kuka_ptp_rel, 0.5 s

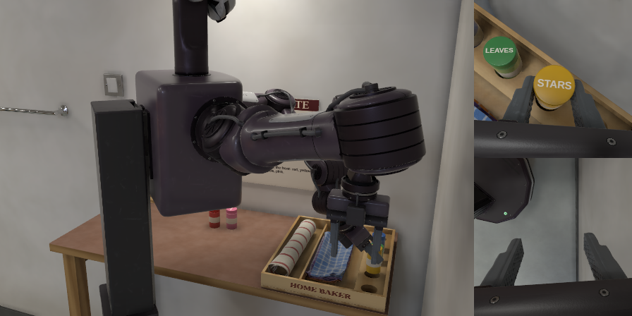R joints 142 73 -134 144 -83 14 107, 302 -269 241, -1 0 -100, 75 -66 -1, 66. L joints 84 8 -114 93 -52 -46 -20, 523 -50 87, 64 -10 -76, -15 -99 0, 37. Torso joints 830. Base. Camera -194 -948 672, 33 90 -28, 94 -35 0

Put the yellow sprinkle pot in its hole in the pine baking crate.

L: PTP_REL {A1 -0.05, A2 0.15, A3 -0.30, A4 0.03, A5 0.45, A6 -0.04, A7 -0.21}
L: GRIP(34.6)
